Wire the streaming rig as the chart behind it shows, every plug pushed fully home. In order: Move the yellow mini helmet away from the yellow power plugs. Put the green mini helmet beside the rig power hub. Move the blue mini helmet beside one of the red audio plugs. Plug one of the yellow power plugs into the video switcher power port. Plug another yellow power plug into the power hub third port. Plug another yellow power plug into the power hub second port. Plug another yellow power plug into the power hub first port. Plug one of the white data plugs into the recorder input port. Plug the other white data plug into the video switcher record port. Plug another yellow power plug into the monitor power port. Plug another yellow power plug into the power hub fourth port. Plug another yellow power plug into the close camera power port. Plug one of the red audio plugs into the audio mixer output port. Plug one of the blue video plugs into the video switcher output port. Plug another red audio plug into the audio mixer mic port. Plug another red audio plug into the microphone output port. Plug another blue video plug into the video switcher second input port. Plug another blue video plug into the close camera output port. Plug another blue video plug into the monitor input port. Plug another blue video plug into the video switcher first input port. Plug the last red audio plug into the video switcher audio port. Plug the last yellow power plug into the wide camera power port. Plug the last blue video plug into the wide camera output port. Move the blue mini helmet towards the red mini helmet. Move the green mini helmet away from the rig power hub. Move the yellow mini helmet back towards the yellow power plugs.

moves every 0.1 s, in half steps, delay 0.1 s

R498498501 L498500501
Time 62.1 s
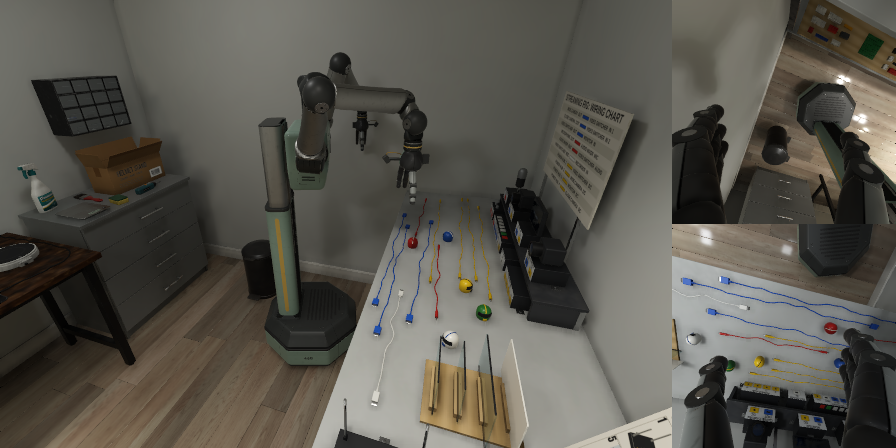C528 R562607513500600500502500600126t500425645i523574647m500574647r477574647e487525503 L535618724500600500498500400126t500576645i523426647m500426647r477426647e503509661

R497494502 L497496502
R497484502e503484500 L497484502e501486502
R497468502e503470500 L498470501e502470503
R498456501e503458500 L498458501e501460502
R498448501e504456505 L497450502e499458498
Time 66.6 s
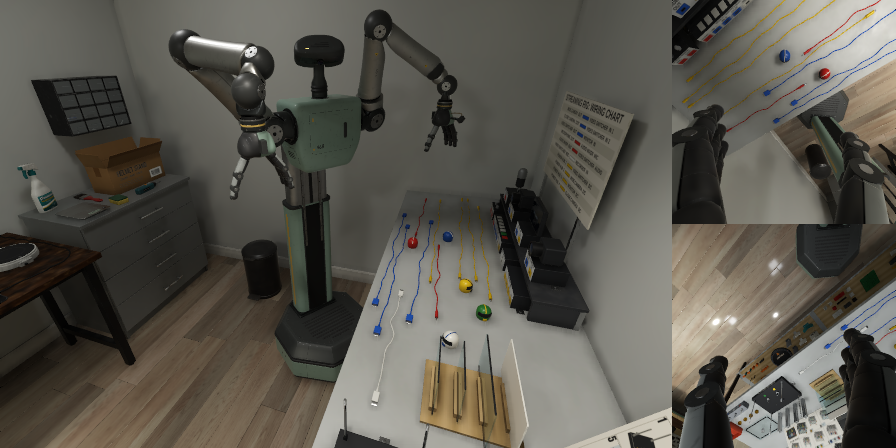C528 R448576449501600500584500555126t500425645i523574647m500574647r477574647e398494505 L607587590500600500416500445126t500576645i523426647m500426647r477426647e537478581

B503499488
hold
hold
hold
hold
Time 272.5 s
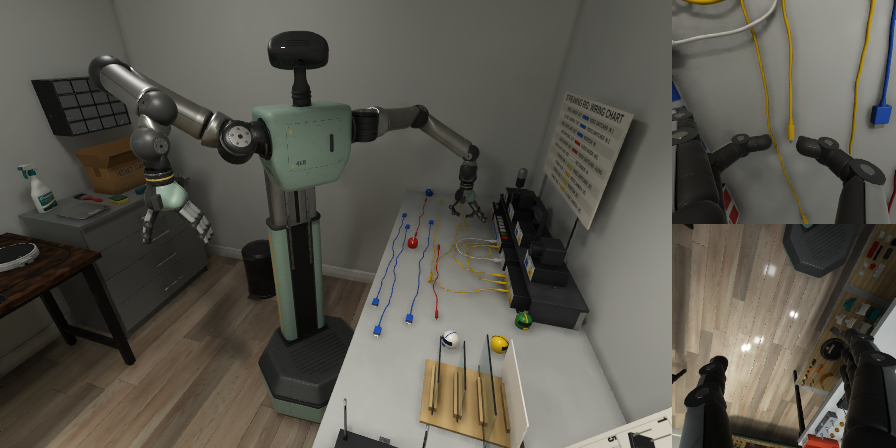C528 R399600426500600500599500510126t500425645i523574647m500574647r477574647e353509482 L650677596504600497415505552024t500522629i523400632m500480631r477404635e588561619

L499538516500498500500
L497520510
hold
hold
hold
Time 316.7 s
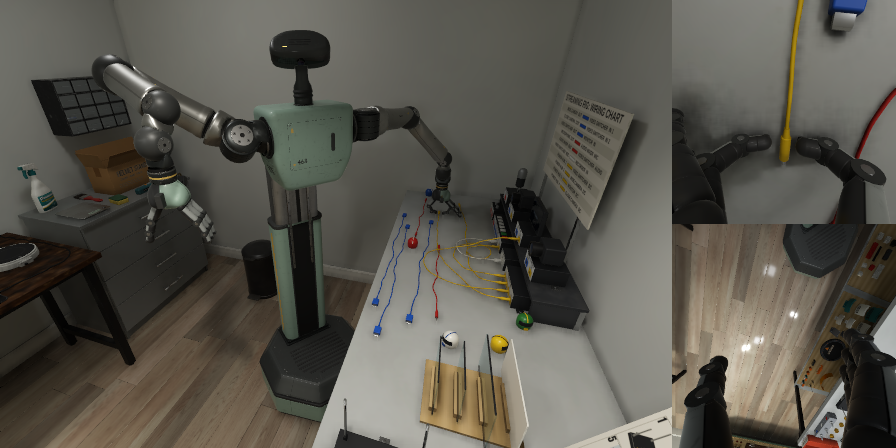C528 R399600428500600500600500510126t500425645i523574647m500574647r477574647e354509484 L636692636505600498406505533023t500521627i523397629m500480630r477398629e580564628

Lt500501501i500501501m500503499r500501501
Lt500498500i500503503m500508497r500505504
Lt500494499i500505504m500513495r500506505
Lt500488496i500506505m500522488r500506505
Lt500481491i500506505m500528480r500506505
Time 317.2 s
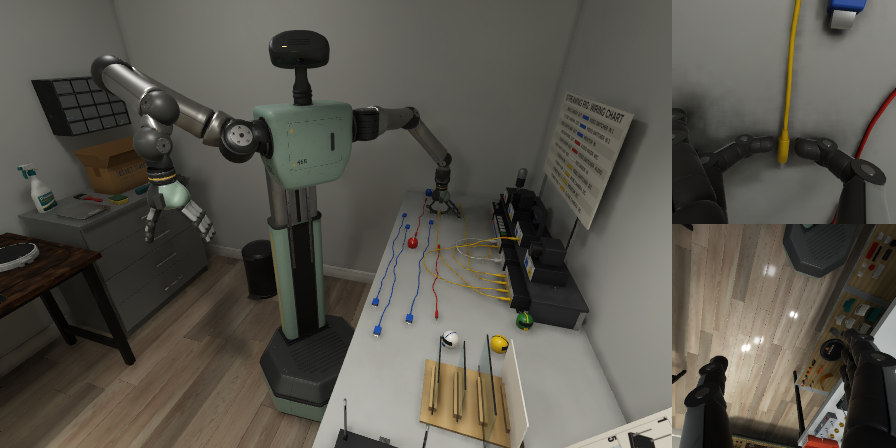C528 R399600428500600500600500510126t500425645i523574647m500574647r477574647e354509484 L636692637505600499406505533015t500519625i523400631m500486627r477401632e580564628

Lt500482491i500506505m500523484r500506505
Lt500481491i500506505m500524483r500506505
L500498500t500481490i500506505m500526481r500506505
L500488500t500482490i500506505m500528478r500507505
L500478500i500506505m500529476r500507505
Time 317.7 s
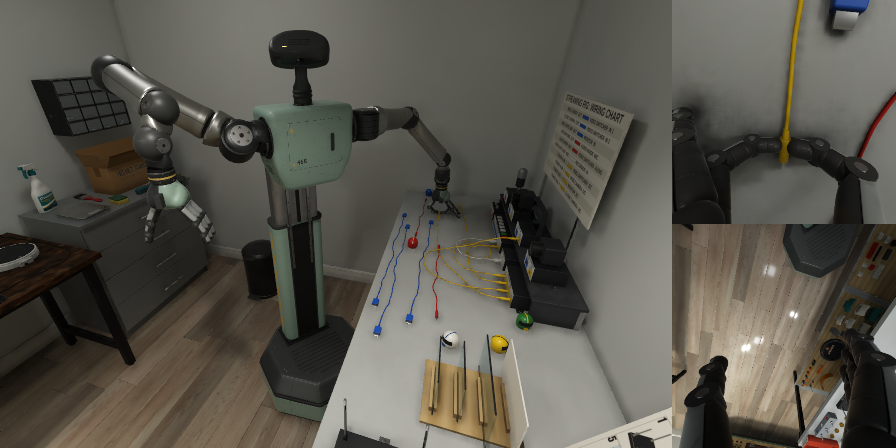C528 R399600428500600500600500510126t500425645i523574647m500574647r477574647e354509484 L636692636506600498406506533003t500512626i523403634m500491628r477404635e580564628

L497468500t500483488i500506504m500529474
L497462500r500505503
L498460501
L499474498i500504502
Li500504502r500504502
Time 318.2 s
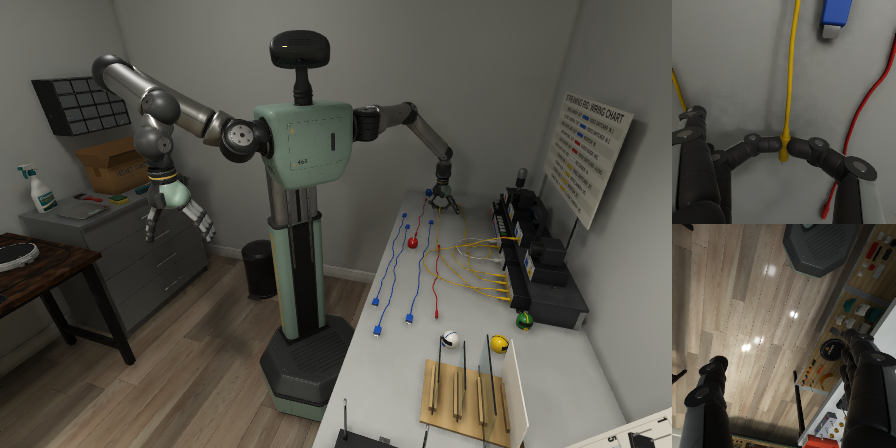C528 R399600428500600500600500510126t500425645i523574647m500574647r477574647e354509484 L636684636505600498406505534003t500512626i523411640m500491629r477413641e577559630

L500498500i500504502
Li500505502r500504502
hold
Li500505502r500503502
hold
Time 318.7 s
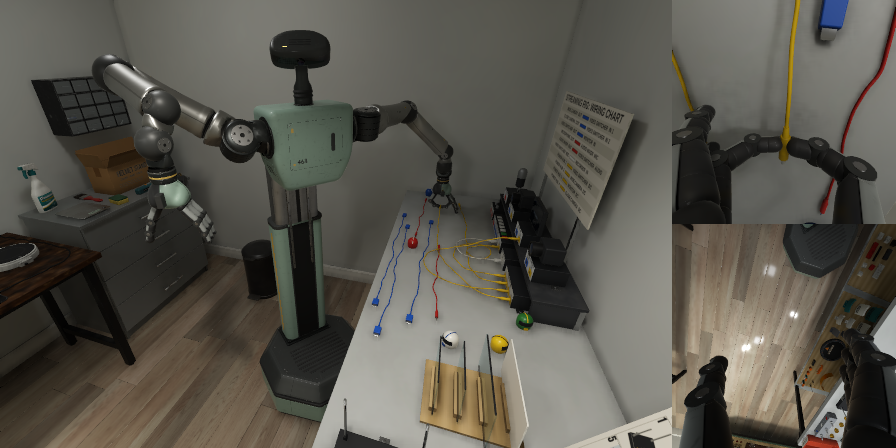C528 R399600428500600500600500510126t500425645i523574647m500574647r477574647e354509484 L636683636505600498406505534003t500512626i523419643m500491629r477418643e577558631

hold
Lt500483488i500502501m500528473r500500499
hold
L495488494
L490464483r500503501
L482446464500506500500
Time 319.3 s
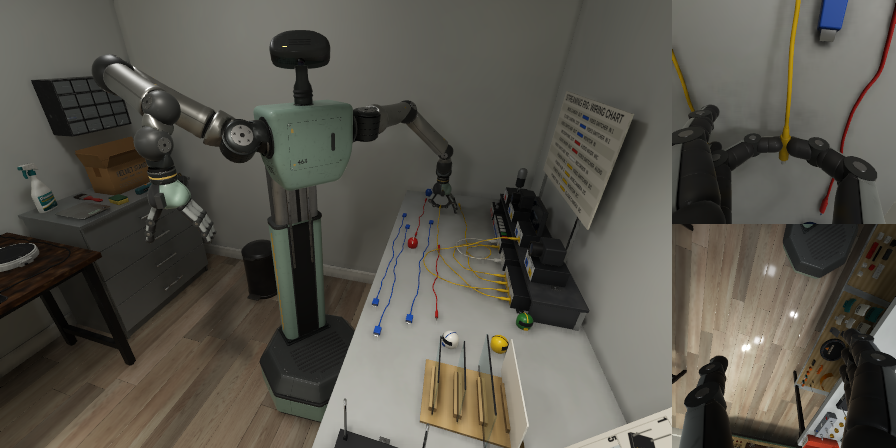C528 R399600428500600500600500510126t500425645i523574647m500574647r477574647e354509484 L636682636505600498406505534003t500512626i523422645m500491629r477419644e577557631

L475442444502516499500e465462520
L469450426502522499500e472470515
L462460414501524502500e478472511
L459472409501526502500
L458482407503526500500
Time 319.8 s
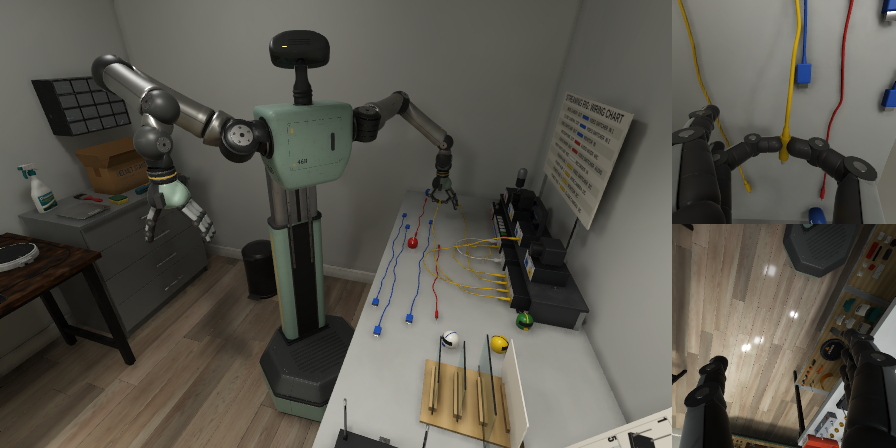C528 R399600428500600500600500510126t500425645i523574647m500574647r477574647e354509484 L628669620505600499412505547003t500512626i523422645m500491629r477422645e569548635

L459486406502526499500
L458486404500526500500
L459486406500526500500e511502495
L459486406502526499500t500483489m500529472e521508488
L461484405502526499500e529508482
